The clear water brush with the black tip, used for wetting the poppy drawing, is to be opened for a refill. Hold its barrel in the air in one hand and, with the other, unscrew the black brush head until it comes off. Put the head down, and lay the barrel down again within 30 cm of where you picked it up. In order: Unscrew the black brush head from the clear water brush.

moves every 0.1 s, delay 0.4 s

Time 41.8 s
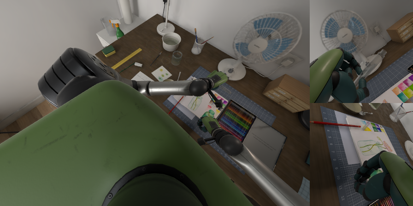C569 R567659274500600500493500600003t515537623i523554625m506556625r490543556l478542551e613586180 L587624326545586525429551452002t518466606i519443608m506455562r490457556l478458551e468624318

hold
hold
Rt500507498i499497499m500496498
R500500500t500501500i500501500m500500501
Rt500499500m500501500
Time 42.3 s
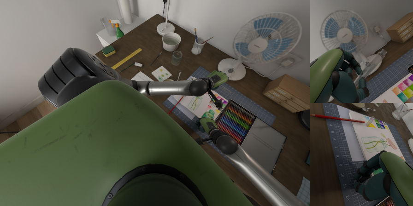C569 R567664274500600500493500600003t515537623i523554625m506556625r490543556l478542551e612588180 L587624326545586525429551452002t518466606i519443608m506455562r490457556l478458551e468624318

Rt500499500i500502500m500502500
Rt500498500i500502500m500502500
Rt500498500i500503500m500503500
Rt500491500i501512500m500511500r500498503l500499503
Rt500488500i500514500m500513500r500497504
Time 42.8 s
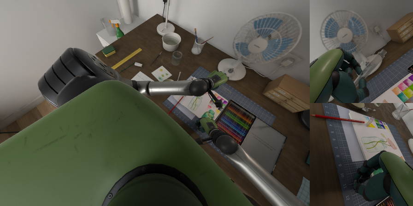C569 R567664274500600500493500600007t515535624i524556625m506557625r490543556l478542551e612588180 L587624326545586525429551452002t518466606i519443608m506455562r490457556l478458551e468624318

Rt500491500r500498506l501498506
Rt500495500
Rl500500503
R500498500r500500502l500500502 L499501500500499501500
R500494500r500500502l500500502 L496506500499495505500
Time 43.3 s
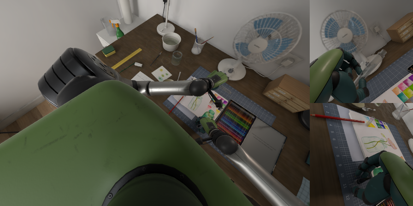C569 R567664274500600500493500600031t515524624i524570625m506570625r490540560l478540554e612588180 L587624326545586525429551452002t518466606i519443608m506455562r490457556l478458551e468624318

R500489499r500500502l501499502 L493511499497489509500
R500485499r500500502 L491513498497486511500
R500483500r500500502 L490513498497486512500
R501479500 L490513499497486512500e518503487
R501474499 L490513499497486512500e519498496
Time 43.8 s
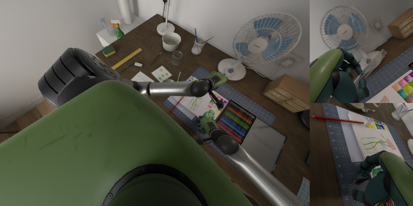C569 R567661274500600500493500600034t515522624i524571625m506571625r490541564l478539559e613587180 L585627326536589526430545445002t518466606i519443608m506455562r490457556l478458551e470625315

R503466494503500499500 L491513498497486512500e519495502
R506460488506500497500 L491513499497486512500e519497498
R510461478509500496500 L490514499497486512500
R513466472512500495500 L490514499497486512500
R512474474511500496500 L493511499497489510500
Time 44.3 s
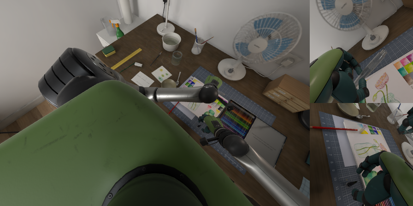C569 R568648273501600502493498600034t515522624i524571625m506571625r490540566l479539559e615580177 L579634325509596526440527425003t518466606i519443608m506455562r490457556l478458551e480625311

R509482480509500497500e485487459 L495508500498492507500
R508486484508499497500e479498460 L495507501498493506500
R508488483507499497500e474502460 L495506499498493506500
R508489484507500498500e474500463 L494508499498492507500
R508489486507500498500e477497469 L493510500498490508500
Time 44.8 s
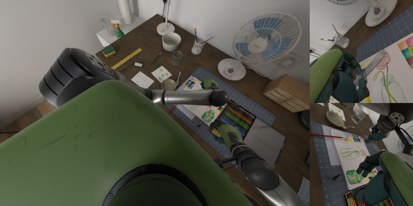C569 R574631262508598521492480598034t515522624i524571625m506571625r490540566l479539559e611570154 L573641325486597521455512412003t518466606i519442608m506455562r490457556l478458551e488625306

R507491489505500498500e482495477 L493516500498490509500
R504496494e491497489 L493529500498490508500
R502500499501500499500 L495538500499492507500
L497537500499496504500
R500500500 L499529499
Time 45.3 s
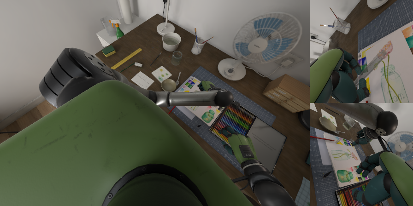C569 R578625254512594532490469594034t515522624i524571625m506571625r490540566l479539559e599569136 L569646324470595513469503405003t518466606i519442608m506455562r490457556l478458551e493624302

L500518500
L500510500
L500507500
L500506500
L500503500
